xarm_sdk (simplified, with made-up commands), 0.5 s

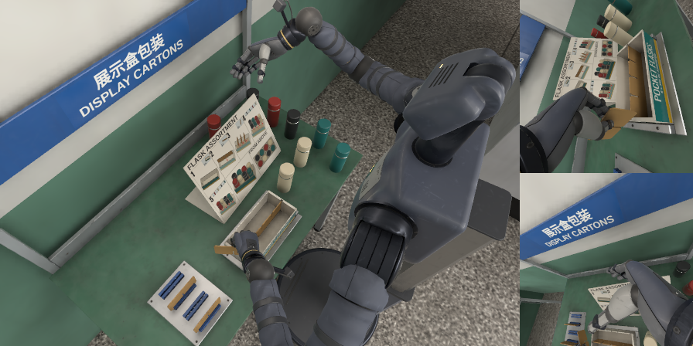R 556 -126 1348, 4 86 -51, 89 -26 -37, 96, tips 15 -12 123, 21 106 124, 4 106 125, -13 107 122, -28 104 102. L 377 214 972, 41 10 -91, -41 91 -9, 0, tips 15 -40 123, 25 -51 125, 6 -52 124, -10 -42 56, -22 -41 51. Base. Camera 178 531 2024, 23 -48 -85, -87 -49 4
right.set_servo_cartesian([555.8, -126.4, 1348.1, -144.1, -50.9, 44.5])
right.set_gripper_position(850)
right.move_thumb(14.9, -12.1, 123.1)
right.move_index(21.1, 105.6, 124.2)
right.move_middle(3.9, 106.3, 125.3)
right.move_ring(-12.5, 106.7, 121.6)
right.move_little(-28.1, 104.4, 102.2)
left.set_servo_cartesian([376.9, 213.9, 972.5, -174.3, 24.5, -153.5])
left.set_gripper_position(0)
left.move_thumb(15.5, -40.2, 123.2)
left.move_index(24.6, -51.4, 124.8)
left.move_middle(6.4, -51.7, 124.4)
left.move_ring(-9.8, -42.0, 56.1)
left.move_little(-22.1, -41.3, 51.2)
base.move(0.0, 0.0, 0.0)

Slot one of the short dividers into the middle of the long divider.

right.set_servo_cartesian([555.6, -126.6, 1348.2, -144.1, -50.9, 44.5])
left.set_servo_cartesian([360.4, 144.3, 973.3, -173.9, 24.5, -173.9])
left.move_thumb(21.2, -77.7, 100.0)
left.move_index(17.9, -31.8, 114.1)
left.move_middle(4.1, -33.2, 112.5)
left.move_ring(-9.9, -42.1, 56.0)
left.move_little(-21.4, -40.5, 51.8)
base.move(0.1, 0.0, 0.0)
